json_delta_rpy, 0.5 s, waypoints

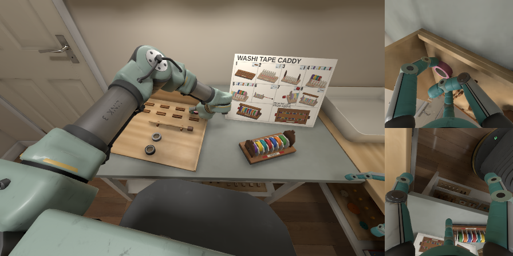R 303 -470 101, 0 0 -100, 0 100 0, 142, tips 0 -82 147, 71 41 147, -71 41 147. L 648 94 16, 48 41 -78, -59 -50 -63, 45, tips 0 -29 102, 28 -15 147, -27 -15 148. Base. Head 12 50. Camera 101 13 548, 63 13 -76, 20 -98 0

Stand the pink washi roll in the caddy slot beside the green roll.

{"right": {"position": {"x": 0.2, "y": 0.1, "z": 0.0}}, "left": {"position": {"x": -2.7, "y": -8.2, "z": 27.0}, "rotation": {"roll": -2.0, "pitch": 0.2, "yaw": 1.5}, "grip": 0.21, "thumb": {"thumb_x": 0.0, "thumb_y": 0.0, "thumb_z": 0.3}, "index": {"index_x": -6.1, "index_y": 0.9, "index_z": -0.8}, "middle": {"middle_x": 6.6, "middle_y": 2.1, "middle_z": -1.4}}, "base": {"forward": -0.1, "left": 0.2, "turn_left": 0.0}}
